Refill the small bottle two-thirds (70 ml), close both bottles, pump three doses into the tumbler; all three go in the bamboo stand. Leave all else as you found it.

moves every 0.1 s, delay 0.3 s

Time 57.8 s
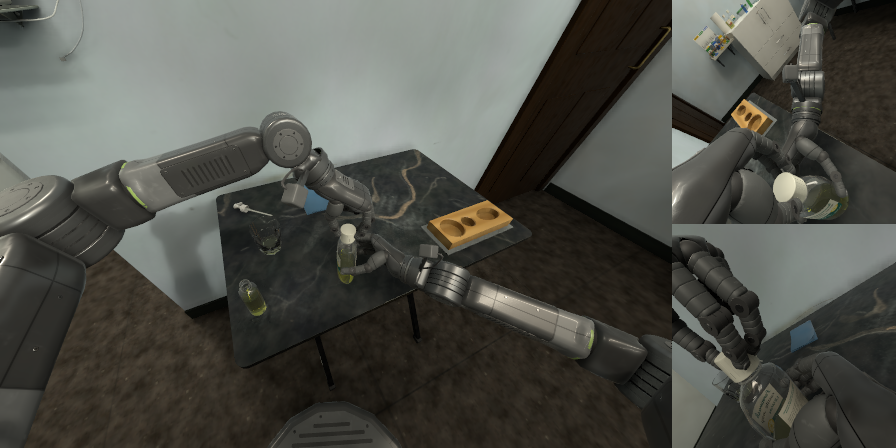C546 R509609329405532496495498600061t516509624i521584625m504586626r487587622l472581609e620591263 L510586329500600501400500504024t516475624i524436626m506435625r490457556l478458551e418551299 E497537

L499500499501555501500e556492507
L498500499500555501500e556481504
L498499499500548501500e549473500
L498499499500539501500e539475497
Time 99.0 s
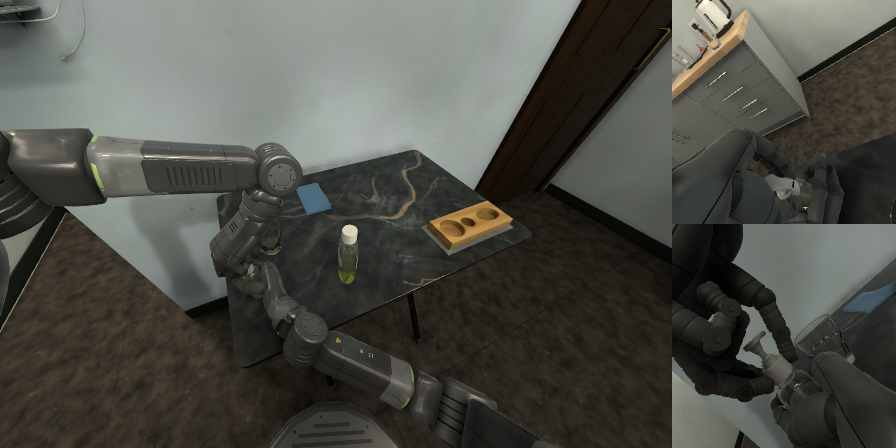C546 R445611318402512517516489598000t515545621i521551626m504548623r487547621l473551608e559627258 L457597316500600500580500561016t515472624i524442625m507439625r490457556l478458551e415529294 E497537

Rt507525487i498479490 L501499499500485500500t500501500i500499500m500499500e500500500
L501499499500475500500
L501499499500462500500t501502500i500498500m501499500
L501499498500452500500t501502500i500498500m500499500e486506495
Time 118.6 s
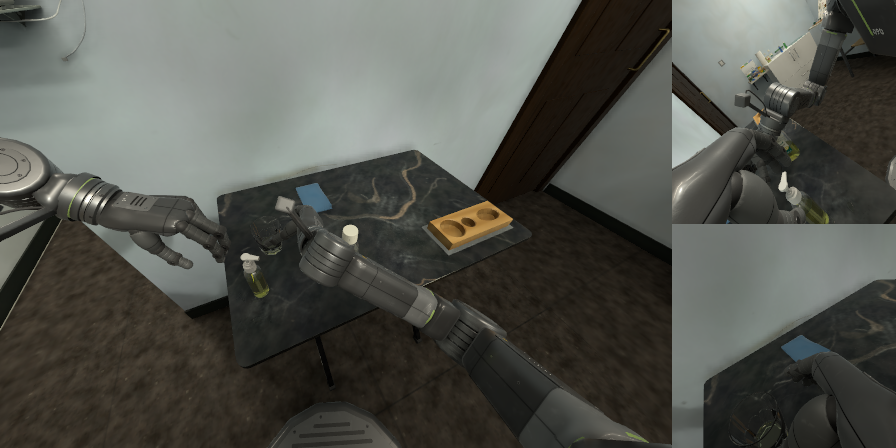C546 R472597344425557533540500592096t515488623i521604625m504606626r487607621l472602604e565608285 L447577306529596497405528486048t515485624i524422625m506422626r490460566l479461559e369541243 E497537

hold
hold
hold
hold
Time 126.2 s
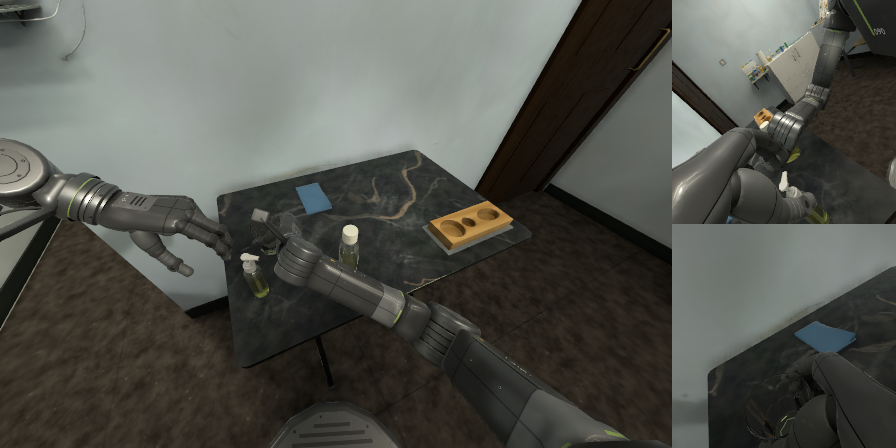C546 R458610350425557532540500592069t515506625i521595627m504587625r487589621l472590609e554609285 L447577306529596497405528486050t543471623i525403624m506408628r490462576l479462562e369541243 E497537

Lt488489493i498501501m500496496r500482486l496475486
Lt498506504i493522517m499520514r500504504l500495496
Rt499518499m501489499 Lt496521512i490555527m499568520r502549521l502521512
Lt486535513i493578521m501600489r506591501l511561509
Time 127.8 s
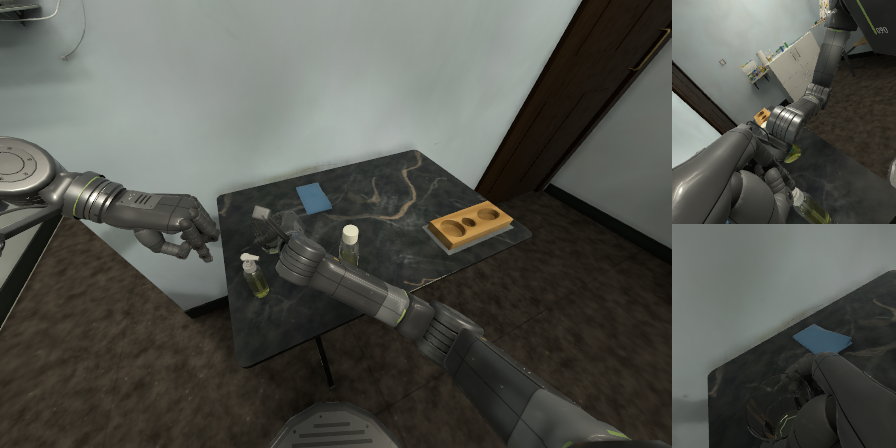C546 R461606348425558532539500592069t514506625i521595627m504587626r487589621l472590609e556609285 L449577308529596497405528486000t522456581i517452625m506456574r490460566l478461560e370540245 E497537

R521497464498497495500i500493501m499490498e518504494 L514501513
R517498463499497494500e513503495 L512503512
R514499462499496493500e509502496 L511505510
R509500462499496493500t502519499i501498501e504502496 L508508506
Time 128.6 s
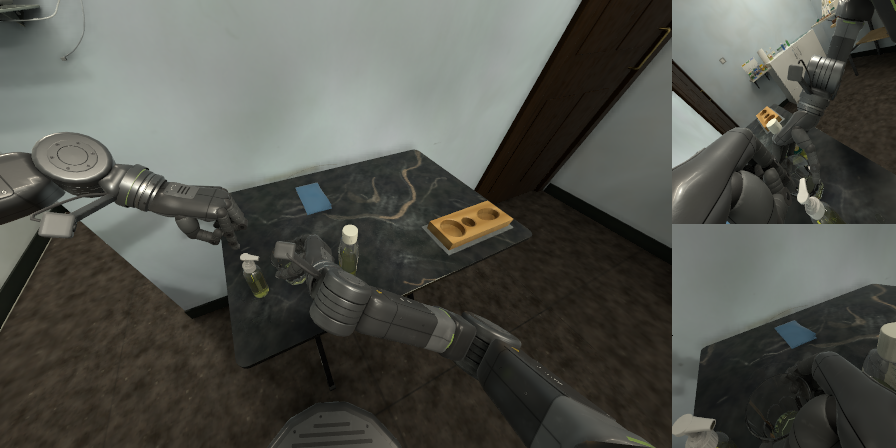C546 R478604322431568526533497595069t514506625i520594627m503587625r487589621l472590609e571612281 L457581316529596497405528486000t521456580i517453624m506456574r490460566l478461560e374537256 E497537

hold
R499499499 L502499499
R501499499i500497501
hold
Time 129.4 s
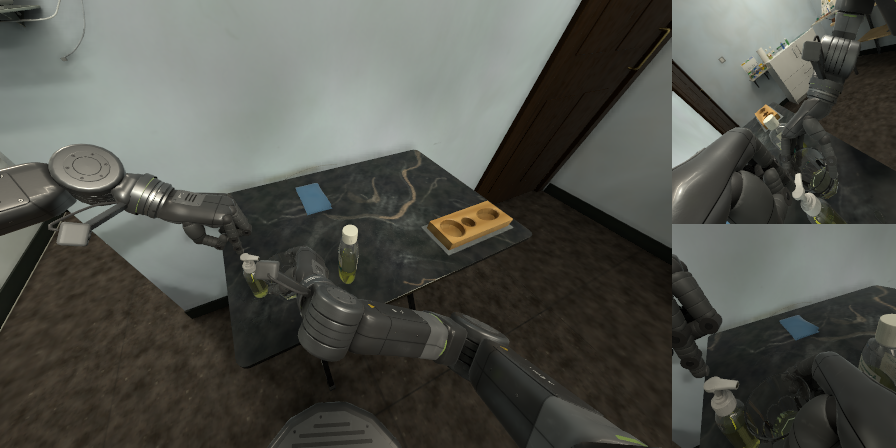C546 R475604316434571523530496595071t515506625i521597627m504587625r487589621l472590609e567612281 L457584317529596497405528486000t521456580i517453624m506456574r490460566l478461560e374538257 E497537

R498498499501500502500 L503504499
L501505499
R500498499500500501500 L501507499
L501508499
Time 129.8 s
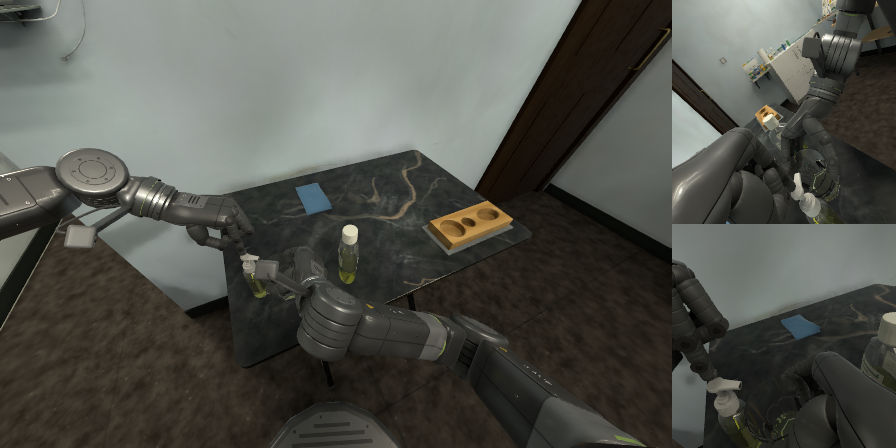C546 R474604316433570524530497595071t515506625i521597627m504587625r487589621l472590609e566613281 L458586317530595497405529486000t521456580i517453624m506456574r490460566l478461560e374539257 E497537

L501510499e501500502
L501513499i500498501
L501515499
L500514498
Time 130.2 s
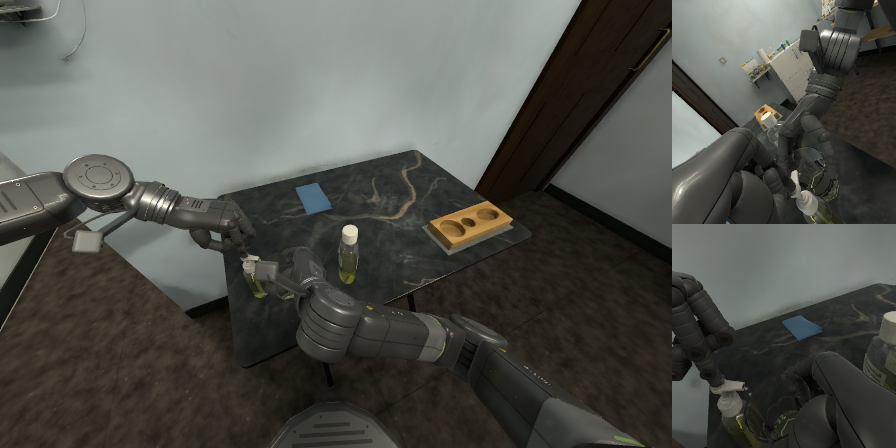C546 R473604316432569524530497595071t515506625i521597627m504587625r487589621l472590609e566613280 L458588317530595497405529486000t521456580i517453624m506456574r490460566l478461560e374540258 E497537

Li499499500
Li500502499
Li500503499
Li501507498
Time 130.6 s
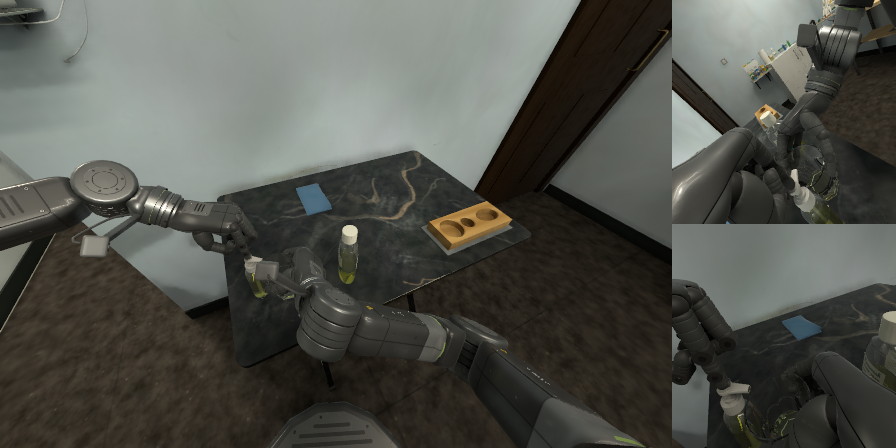C546 R473604316432569524530497595071t515506625i521597627m504587625r487589621l472590609e566613281 L458590318531595498406530486000t521456580i517450625m506456574r490460566l478461560e374540259 E497537

Li501509497
Rt500519499 Li501509497
R501498501 Li501507498
L500513499i501505498
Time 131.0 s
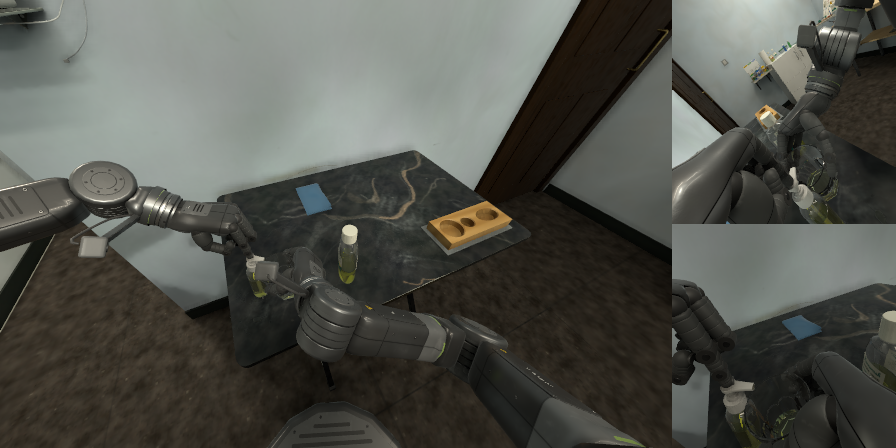C546 R473604316432569524530497595071t515506625i521597627m504587625r487589621l472590609e566613281 L458590318531595498406531486000t521456580i516446626m506456574r490460566l478461560e374541258 E497537

Li501505498
R501499501 Li500502499
Li501505498
hold
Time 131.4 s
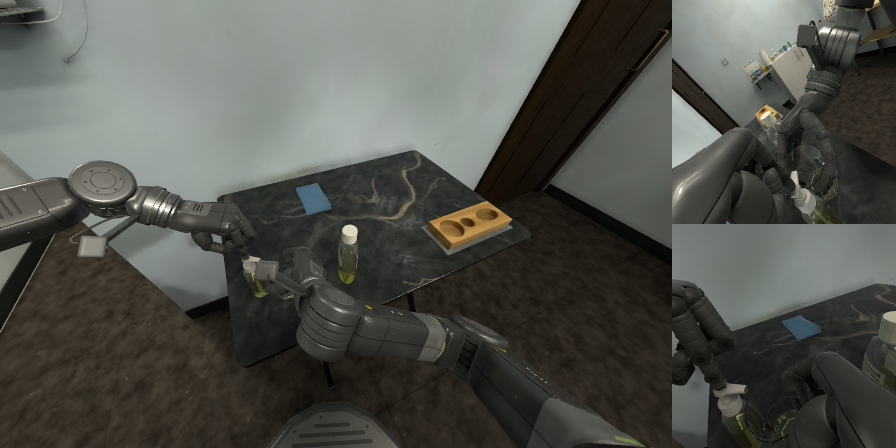C546 R473604316432569524530497595071t514506625i521597627m504587625r487589621l472590609e566613281 L458589318531595498406531486000t521456580i517453624m506456574r490460566l478461560e374541258 E497537

L500511499
L500506498
L500502498i500504499
L500497498
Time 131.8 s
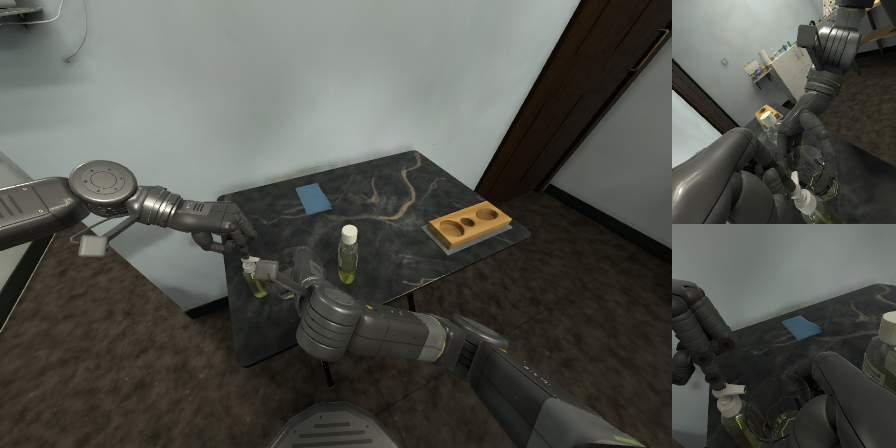C546 R473604316432569524530497595071t514506625i521597627m504587625r487589621l472590609e566613281 L458589318531595498406530486000t521456580i518454624m506456574r490460566l478461560e374541259 E497537

Rt502519499 L500494499i500502499
L500493499
L501494499
R501498499 Li500499500
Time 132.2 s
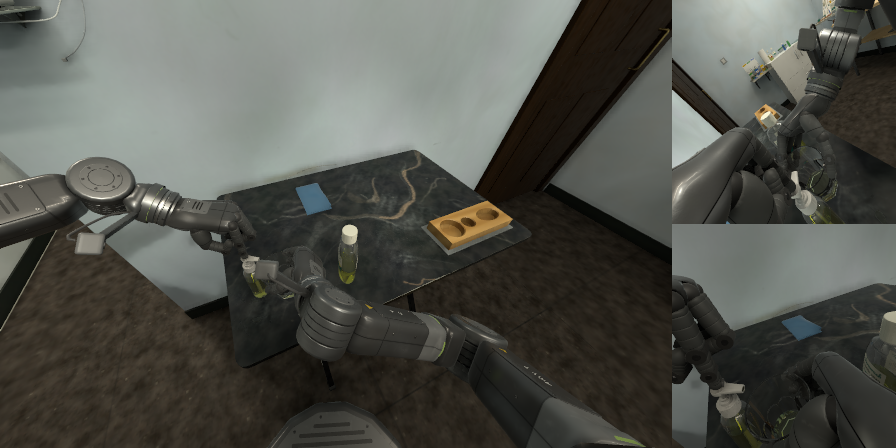C546 R473604316432569524530497595071t514506625i521597627m504587625r487589621l472590609e566613281 L458588317530595497406530486000t521456580i518454624m506456574r490460566l478461560e374540258 E497537

L502499498
L501505499
L501510499i500498501
L501512500
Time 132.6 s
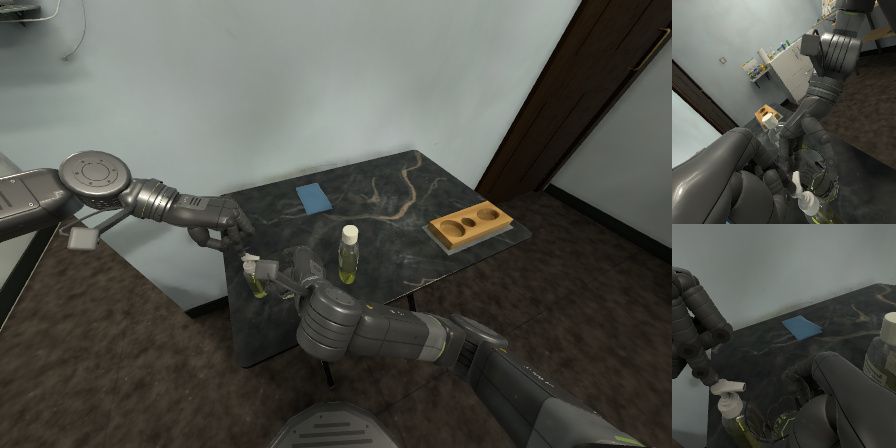C546 R473604316432569524530497595071t514506625i521597627m504587625r487589621l472590609e566613280 L458586317530595497405529486000t521457580i518456623m506456574r490460566l478461560e374539257 E497537

L501512499
L500514499i499497501
L500514499i499497501e500501501
L500513499i499496501
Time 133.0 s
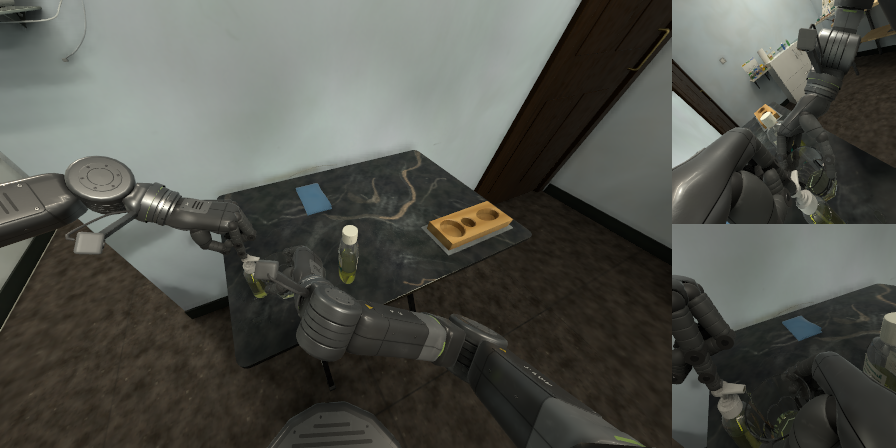C546 R473604316432569524530497595071t514506625i521597627m504587625r487589621l472590609e566613281 L458589317530595497405529486000t521456580i518455624m506456574r490460566l478461560e374540258 E497537

hold
Li499497501
Li499496501
hold
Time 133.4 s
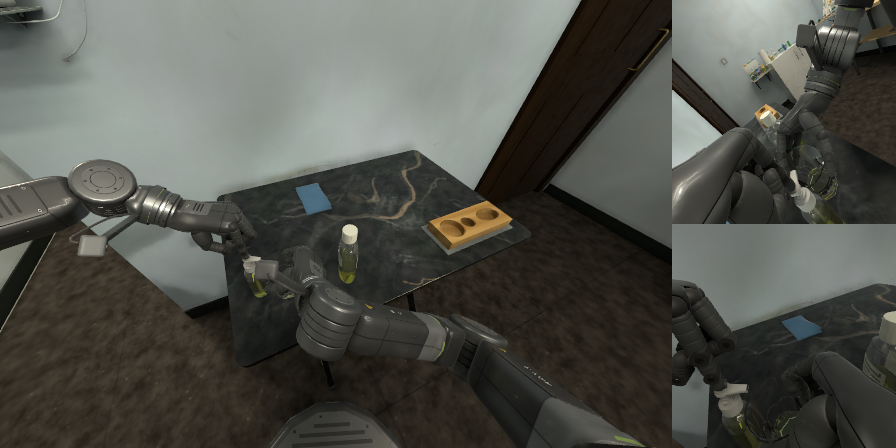C546 R473604316432569524530497595071t514506625i521597627m504587625r487589621l472590609e566613281 L458589318531595498406530486000t521456580i517452624m506456574r490460566l478461560e374540258 E497537

L501510499i499499500
Rt503519499i500495501 L501505499i500501500
L501500499
L501496498
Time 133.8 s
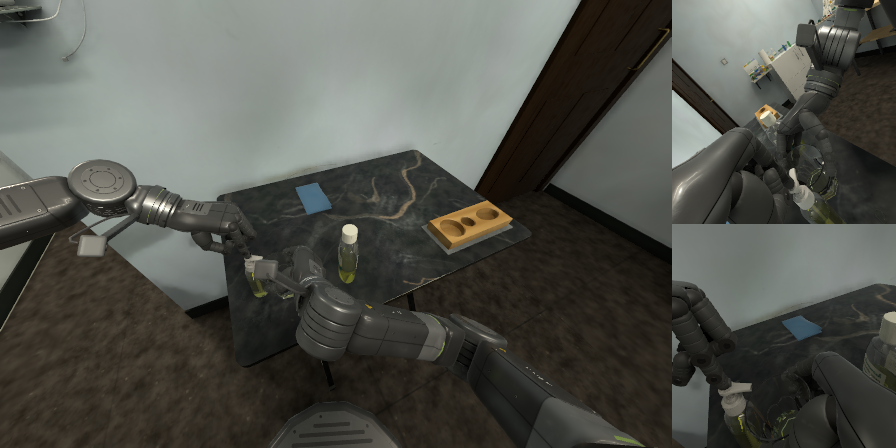C546 R473604316432569524530497595071t514506625i521597627m504587625r487589621l472590609e566613281 L458589318531595498406530486000t521456580i517450625m506456574r490460566l478461560e374540258 E497537

L501495498
Rm500492500 L501493499
L501493499i500501500
hold
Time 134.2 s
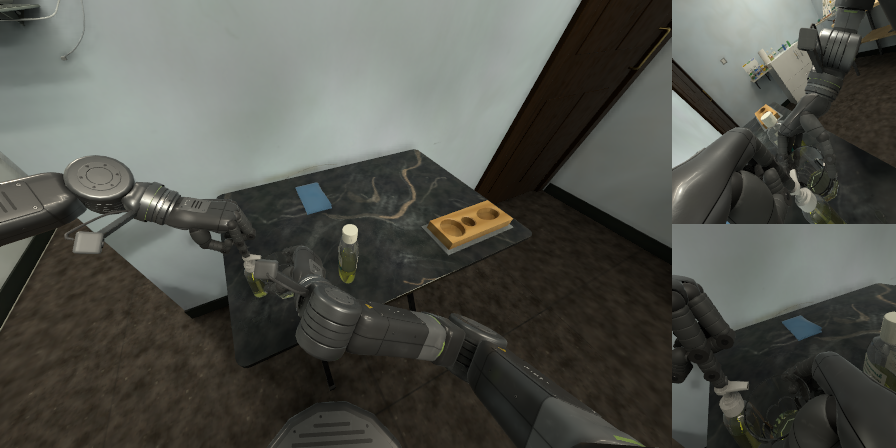C546 R473603316432569524530497595071t516505625i521597627m504586625r487589621l472590609e566613281 L458588317530595497406530486000t521456580i517451625m506456574r490460566l478461560e374539258 E497537

L501500498
L501506499
L501510499
L501511499
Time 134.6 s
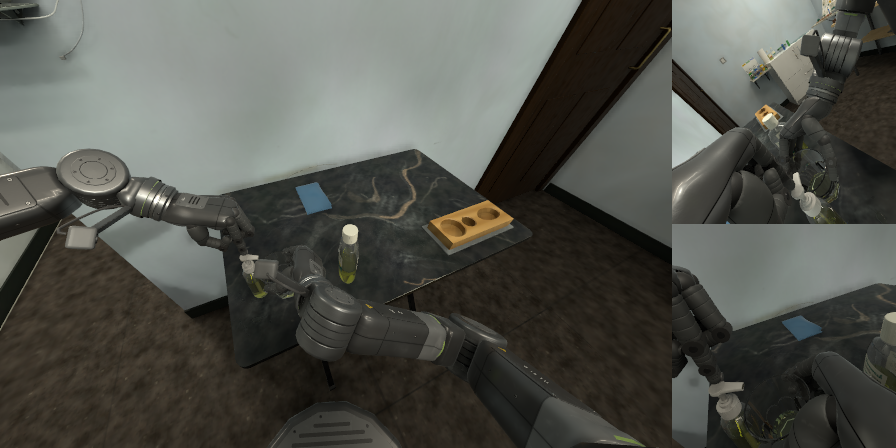C546 R473603316432569524530497595071t516505625i520597627m504586626r487589621l472590609e566613280 L458586317530595497405529486000t521456580i517452625m506456574r490460566l478461560e374539257 E497537

Rt501520499m500492499 L501513499i500501500
L501515499
L501514499
L500513499
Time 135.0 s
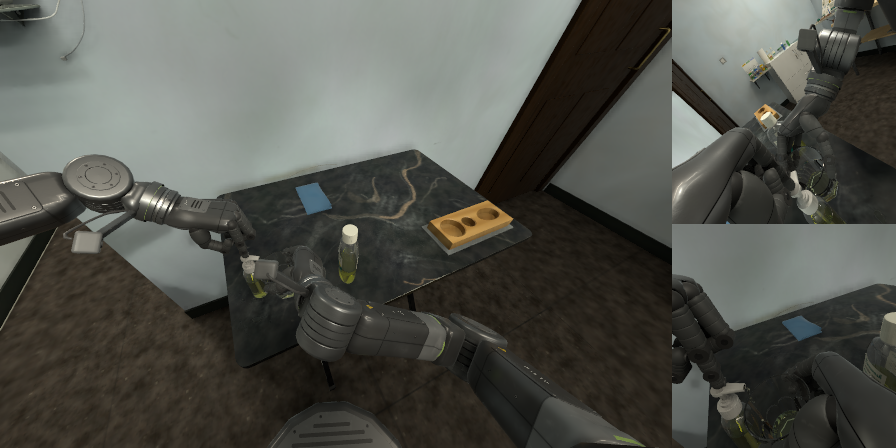C546 R473603316432569524530497595071t516505625i520597627m504586626r487589621l472590609e566613281 L458588317530595497405529486000t521456580i517452625m506456574r490460566l478461560e374540258 E497537

Li500499500
hold
Li500498501
Li500499500
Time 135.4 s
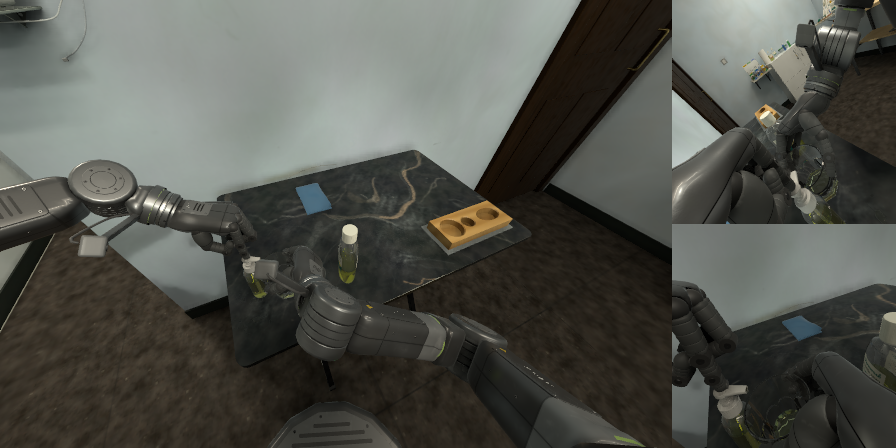C546 R473604316432569524530497595071t515505625i520597627m504586626r487589621l472590609e566613281 L458589317531595498406530486000t521456580i517453624m506456574r490460566l478461560e374541258 E497537

L500510499
L500505499i499498501e501496501
L501500499i499498501
L501496499i499497501
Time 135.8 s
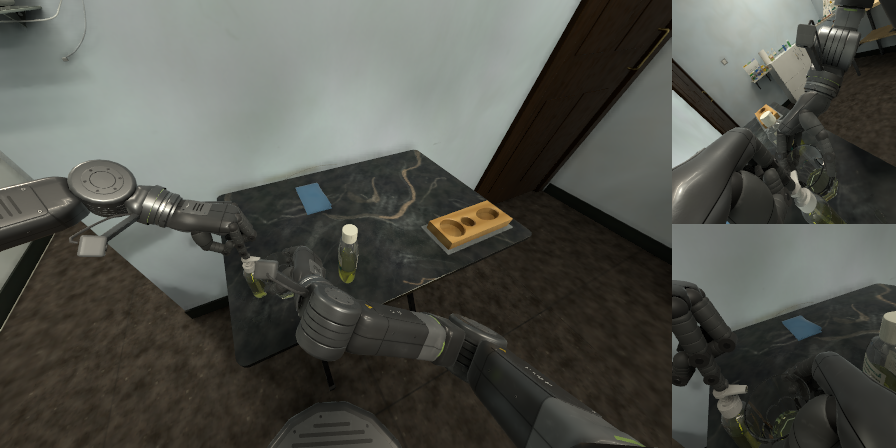C546 R473604316432569524530497595071t515505625i520597627m504586626r487589621l472590609e566613281 L458589317531595498406530486000t521456580i517452624m506456574r490460566l478461560e374541258 E497537

Rt500520499i501496501 L501495499i500499500
L501493499
L501492499i500501500
L502489499i500502500
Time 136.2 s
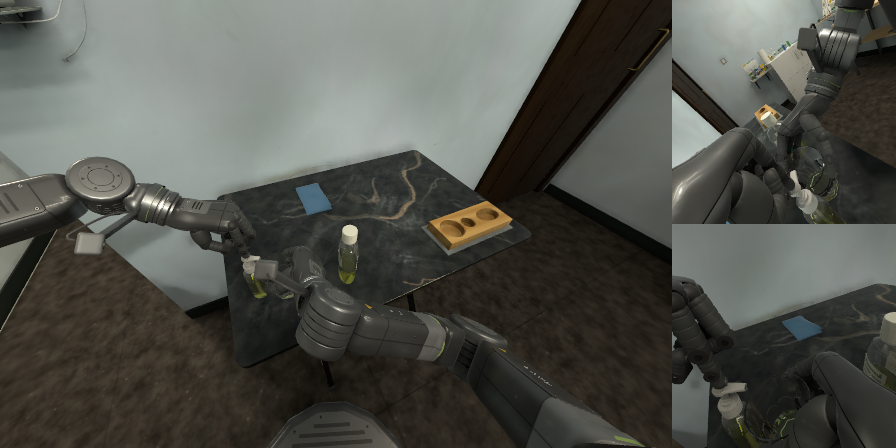C546 R473604316432569524530497595071t515505625i520597627m504586626r487589621l472590609e566613281 L458588317530595497406530486000t521456580i517451625m506456574r490460566l478461560e374540258 E497537

L501491498
L501495498i500501500
hold
Rt502519499m500491499
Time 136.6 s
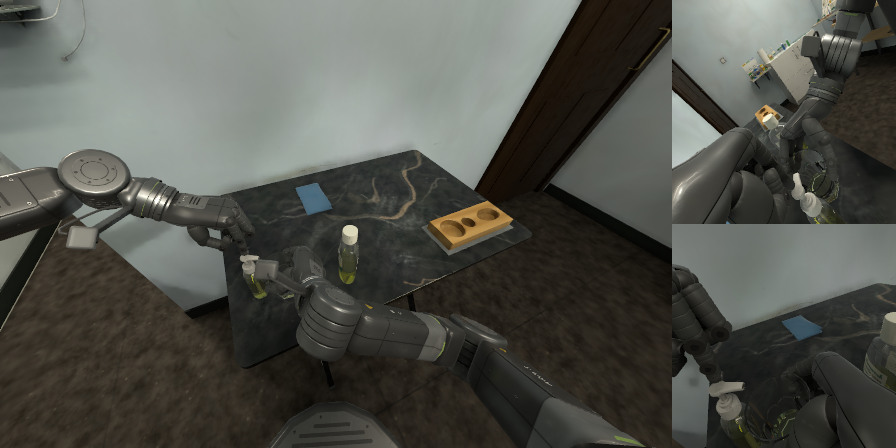C546 R473604316432569524530497595071t514506625i521597627m504587626r487589621l472590609e566613280 L458585317530595497405529486000t521456580i517451625m506456574r490460566l478461560e374539257 E497537

hold
R503498499 L501498499
R513493499 L501495499
R522486499 L501491499
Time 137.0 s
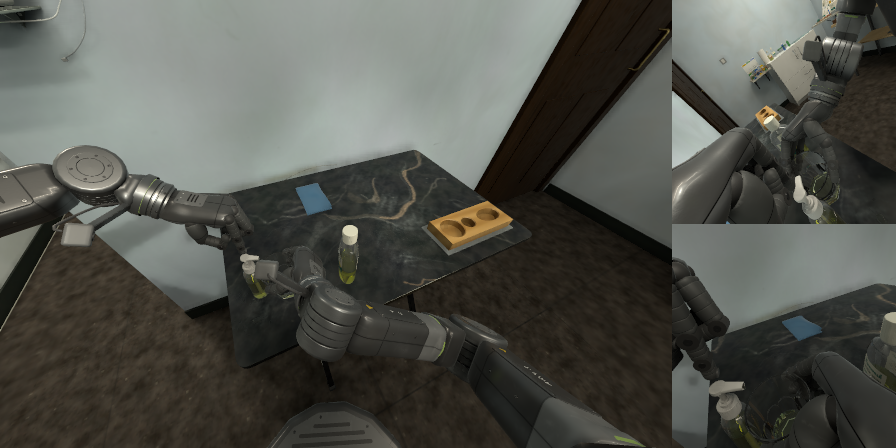C546 R473604316432569524530497595071t514506625i521597627m504587626r487589621l472590609e566613280 L458584317530595497405529486000t521456580i517452625m506456574r490460566l478461560e374538257 E497537

R522469500500501501500e508490511 L501488500
R515454501e493483520 L500486499501499501500
R509444501500501502500t503519499e486471531 L497488499503499502500
R508443502500502502500e493456538 L495491499505498502500
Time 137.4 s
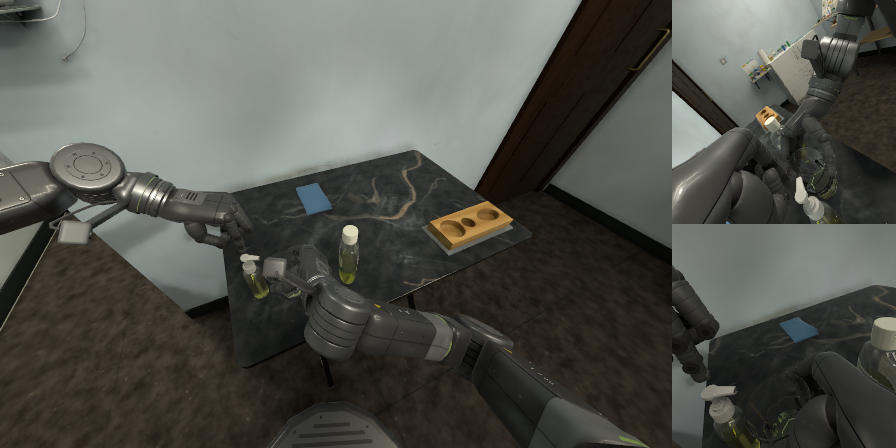C546 R477602316432569524530497595071t514506625i521597627m504587626r487589621l472590609e569613280 L458583317530595497405529486000t521456580i517452625m506456574r490460566l478461560e374538257 E497537

R514445504500502502500e507445540 L494494499506497503500
R522448508501502502500e516447532 L494496499507497503500
R533456512500503502500e523465517 L494499498507497504500
R541464516500503503500e529480504 L493499499507496504500
